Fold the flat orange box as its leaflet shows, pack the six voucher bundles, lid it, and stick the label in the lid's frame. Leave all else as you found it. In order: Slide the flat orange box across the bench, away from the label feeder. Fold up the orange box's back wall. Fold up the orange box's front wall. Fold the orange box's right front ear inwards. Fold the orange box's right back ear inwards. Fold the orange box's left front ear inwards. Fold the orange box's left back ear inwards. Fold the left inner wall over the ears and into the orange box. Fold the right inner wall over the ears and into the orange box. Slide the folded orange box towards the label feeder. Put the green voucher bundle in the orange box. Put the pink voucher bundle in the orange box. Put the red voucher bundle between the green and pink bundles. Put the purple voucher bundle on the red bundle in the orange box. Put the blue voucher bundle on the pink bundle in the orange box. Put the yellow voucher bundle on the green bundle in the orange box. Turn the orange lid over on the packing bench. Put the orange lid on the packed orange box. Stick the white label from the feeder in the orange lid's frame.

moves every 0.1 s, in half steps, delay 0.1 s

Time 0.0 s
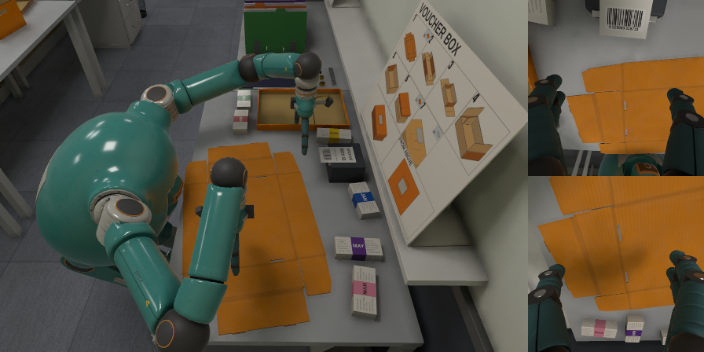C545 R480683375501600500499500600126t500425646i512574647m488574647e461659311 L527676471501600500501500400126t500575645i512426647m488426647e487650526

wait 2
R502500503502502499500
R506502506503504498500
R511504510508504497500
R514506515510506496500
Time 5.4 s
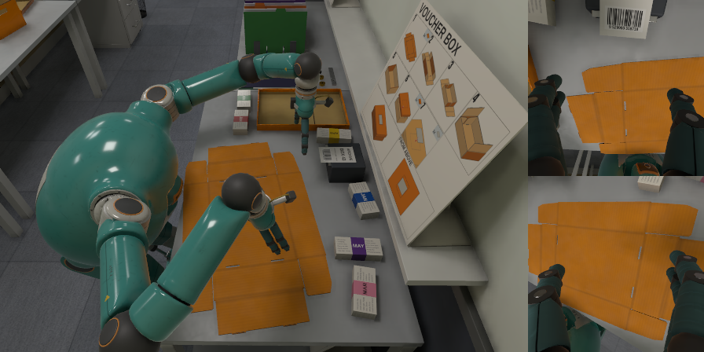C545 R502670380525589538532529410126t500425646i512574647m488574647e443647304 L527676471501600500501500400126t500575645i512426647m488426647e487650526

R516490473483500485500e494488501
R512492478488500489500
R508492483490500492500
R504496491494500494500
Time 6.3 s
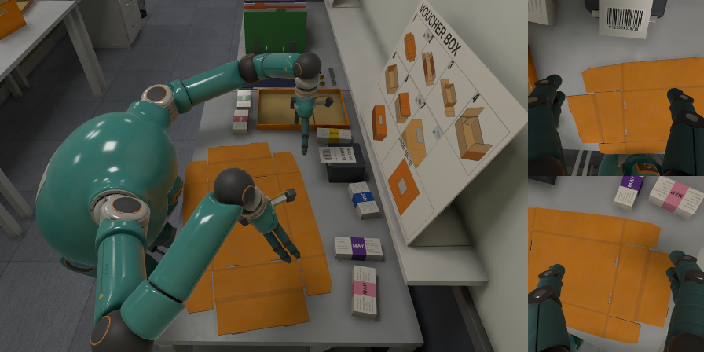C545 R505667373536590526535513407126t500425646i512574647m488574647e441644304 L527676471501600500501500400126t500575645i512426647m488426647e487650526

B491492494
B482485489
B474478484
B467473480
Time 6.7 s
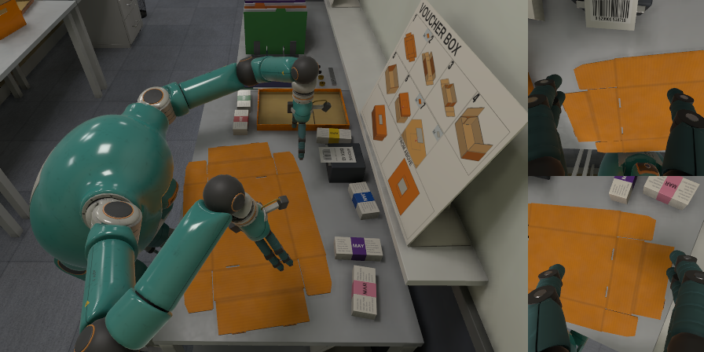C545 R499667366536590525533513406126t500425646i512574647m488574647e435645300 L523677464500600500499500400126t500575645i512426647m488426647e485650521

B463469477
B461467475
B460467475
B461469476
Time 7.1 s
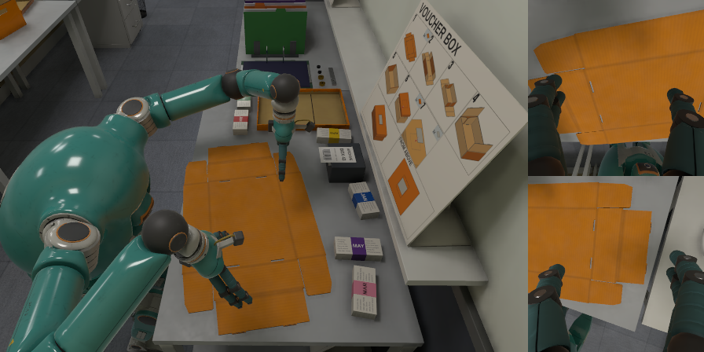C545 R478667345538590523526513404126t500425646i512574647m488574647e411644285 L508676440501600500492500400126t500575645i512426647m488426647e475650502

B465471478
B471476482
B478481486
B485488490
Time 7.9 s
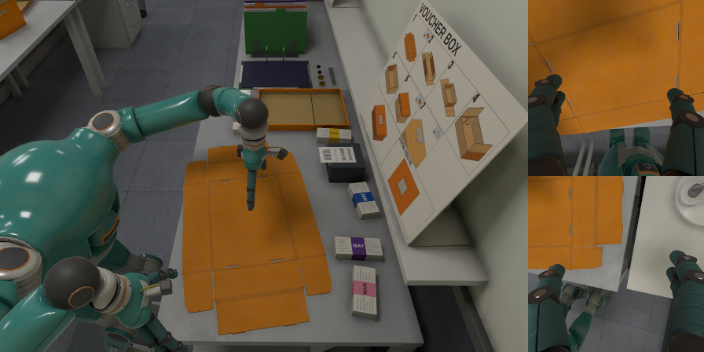C545 R453667325540590520519513403126t500425646i512574647m488574647e378644268 L491676418501600500484500401126t500575645i512426647m488426647e461650478

hold
hold
hold
hold
R517506508t500507500i500493500m500493500 L502504518498498497500t500492500i500508500m500508500e493492523
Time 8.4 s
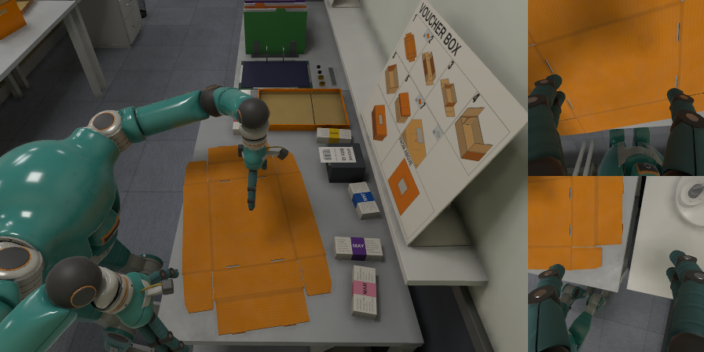C545 R453667325540590520519513403126t500425646i512574647m488574647e379644268 L491676418501600500484500401126t500575645i512426647m488426647e461650479

R536514520t500512500i500488500m500488500 L502506541497496492500t500488500i500512500m500512500e482484554
R565524535t500511500i500489500m500489500 L507512576497492488500t500489500i500511500m500511500e463476592
R589532548t500509499i500490499m500490499 L509518601494490483500t500491500i500511500m500511500e446476614
R606538556t500507500i500489500m500489500 L512520617492488479500t500493500i500511500m500511500e433486622
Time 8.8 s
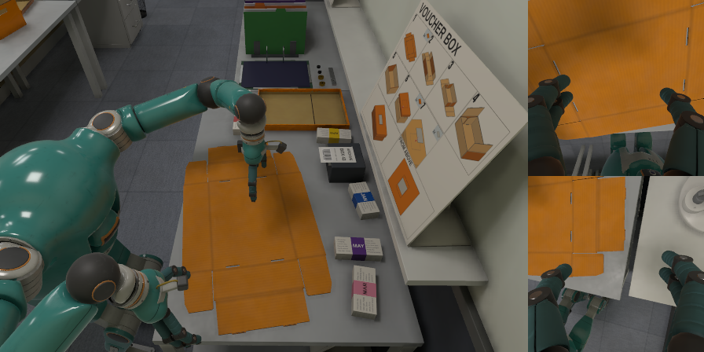C545 R461670329540590520519513403110t500436646i512563647m488563647e389648270 L492678426506600499487500401110t500564646i512437647m488437647e457647489

R610540558t500506500i500489500m500489500 L511522623492486479500t500494500i500511500m500511500
R612540557t500506500i500488500m500488500 L509522624492486479500t500494500i500511500m500511500
R612540557t500507500i500489500m500489500 L509522624493488478500t500494500i500511500m500511500
R613538559t500507500i500489500m500489500 L510522626493488478500t500493500i500511500m500511500
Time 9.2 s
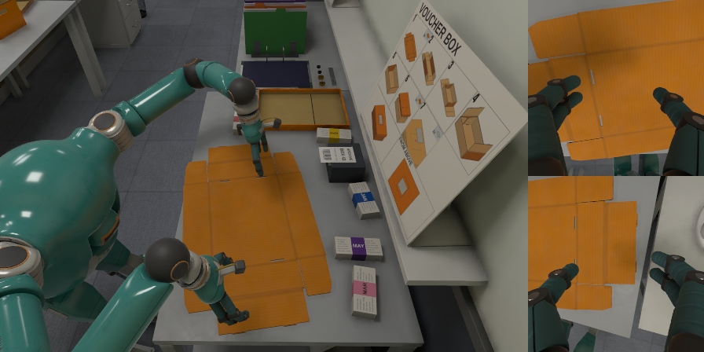C545 R484678341539590520519513403089t500444646i512550647m488550647e413656281 L495683452522597494497495400089t500556646i512450647m488450647e441647515

R613540559t500508500i500488500m500488500 L512522625493486478500t500492500i500511500m500511500
R610544551t500509500i500488500m500488500 L515528618494488480500t500491500i500512500m500512500
R607552539t500509500i500488500m500488500 L521536609497490483500t500491500i500512500m500512500
R598560516t500509500i500488500m500488500 L533550590497492488500t500491500i500512500m500512500
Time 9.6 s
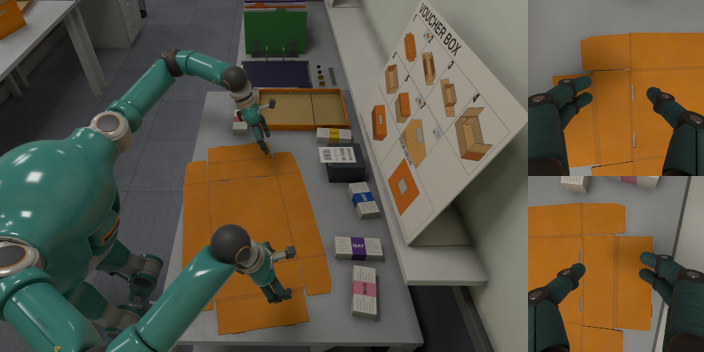C545 R508687354539590520519513403065t500453646i512536647m488536647e431661298 L498688478538592492505490401066t500547646i512464647m488464647e420646531

R586568498t500511500i500488500m500488500 L542560570t500490500i500513500m500513500
R564558486t500512500i500487500m500487500 L539554547499498498500t500489500i500513500m500513500
R542542483t500512500i500487500m500487500 L529538527t500488499i500513499m500513499
R519520488t500513500i500494500m500494500 L513518513t500487499i500506499m500506499
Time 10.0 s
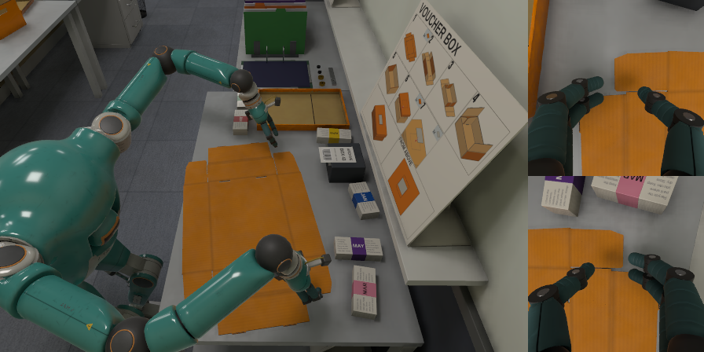C545 R526700355539590520520513403038t500466646i512521647m488521647e438666310 L506699494543590492508487401039t500535646i512479647m488479647e415646533

Rt500513500i500494500m500494500 L504504502t500487500i500506500m500506500
Rt500513500 Lt500488500i500503500m500503500
Rt500507497i500492497m500492497 Lt500498499
R501500497t500504499i500499499m500499499 L500500500t500488495i500511496m500511496
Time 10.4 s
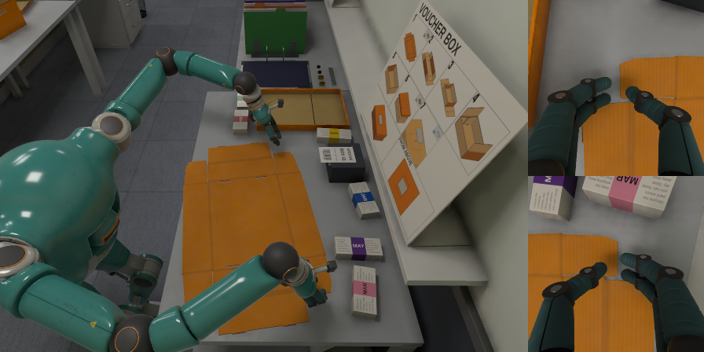C545 R528703354539590520520513403014t500482646i512513647m488513647e439667311 L508701495543590492508487401015t500519646i512487647m488487647e416647533

Rt500502500i500501500m500501500 L500502500t500498499i500502499m500502499
R501510497 L502510499t500488496i500508497m500508497
R502522496 L502520499t500502503i500495502m500495502
R502534492 L503530498t500499500i500501500m500501500
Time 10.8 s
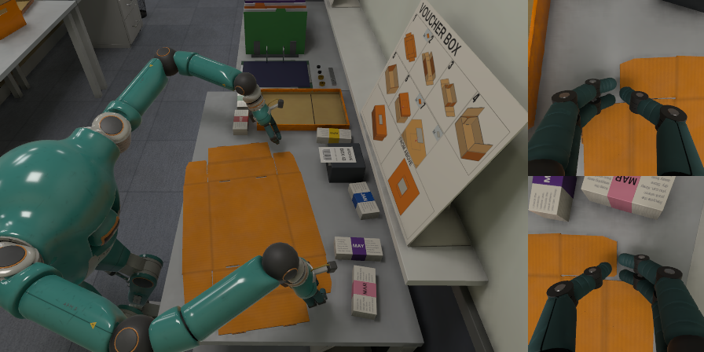C545 R528703354540590520520513403008t500486645i512511646m488511646e439667311 L508702495543590492508487401002t500512643i512493645m488493645e416647533

R499540491 L502536496t500491496i500507497m500507497
R489534493 L492530495t500501501i500496501m500496501
R475522494500502500500 L482520497t500504503i500494502m500494502
R459510495500504500500 L473508498501502497500
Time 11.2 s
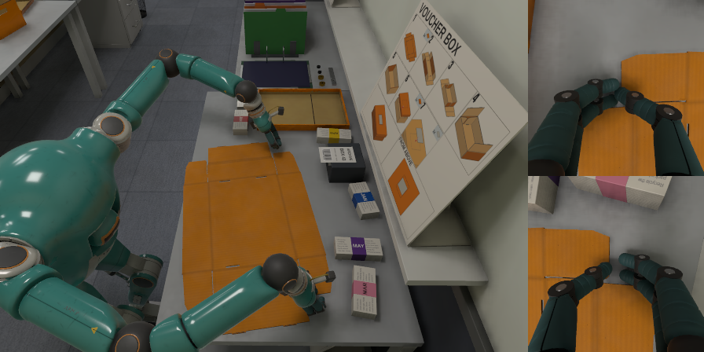C545 R527711352540590519520513403008t500487645i512512646m488512646e437671309 L508709494543590492508487401000t500507642i512495644m488495644e416648533

R444506493 L466504495499506498500
R432506493501504502500 L463500497500506500500
R429506493501506502500m500503501 L462500496501506502500
R427506494499508503500m500504502 L462500496500506500500
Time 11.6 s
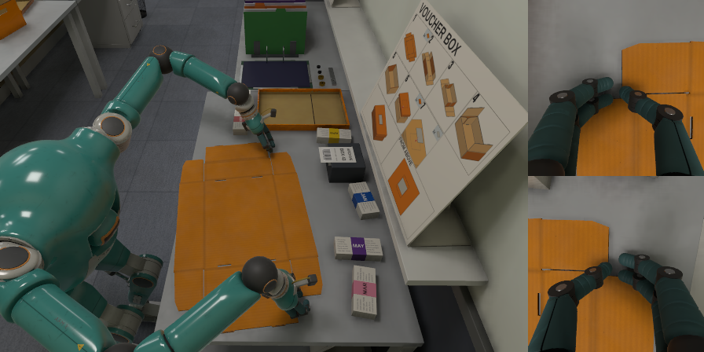C545 R516711351541589519517513402007t500487645i512512646m488510645e431672299 L501710494543590491505488401007t500513645i512488646m488489646e411646534

R427506494499508503500 L464500495498508501500m500499501
R427506494499506503500 L463500497498508501500
R426506492499506503500m500504502 L464500495500506500500
R426506492501506502500m500505502 L464502495501506502500
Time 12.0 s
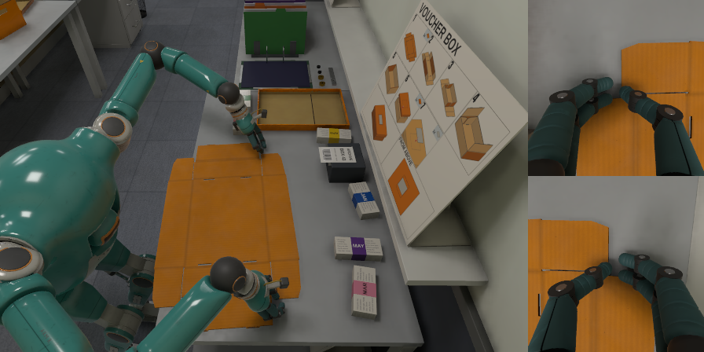C545 R502711349542589516512512401007t500487645i512512646m488510646e424672289 L493710493543590488499487401008t500513646i512488646m488488647e404642535

R427506494501506502500m500505503 L464502495501506502500e472492504
R433508495499506503500e469488473 L465502496500506500500
R440508495500506504500m500505502 L471500495498506501500m500499500
R453508497500504504500m500506502 L479500497498504501500
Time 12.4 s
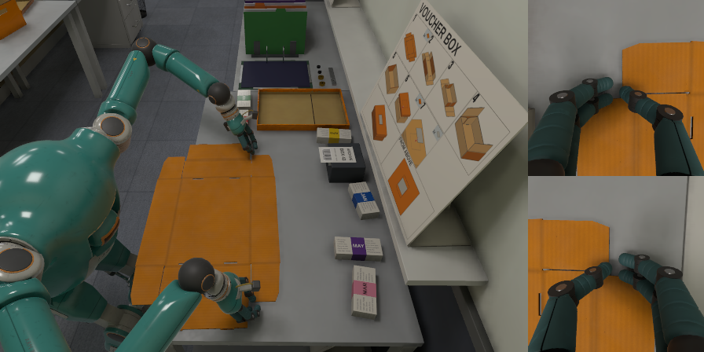C545 R487711348543589514507512401007t500487645i512512646m488510646e416671282 L485710492542590487495488401007t500513646i512488646m488489647e398639536

R465508496 L485502498500502500500
R476508499499502503500 L489502497500502500500
R485508498m500506503 L493500500
R493508500m500507503
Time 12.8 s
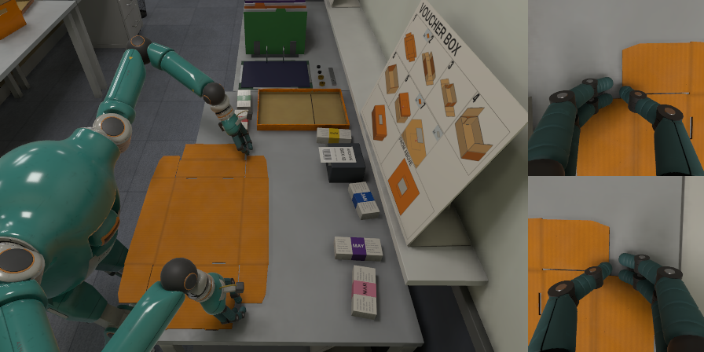C545 R480711347543589513505512401008t500487645i512512646m488511646e412669279 L481710491542590486493488401007t500513646i512488646m488488646e395638536

hold
hold
R499494503t500492500i500509500m500517502 L510488496t500508500i500491500m500490500
R498480508498494501500t500483500i500517500m500529501 L519476493499496503500t500517500i500483500m500479500
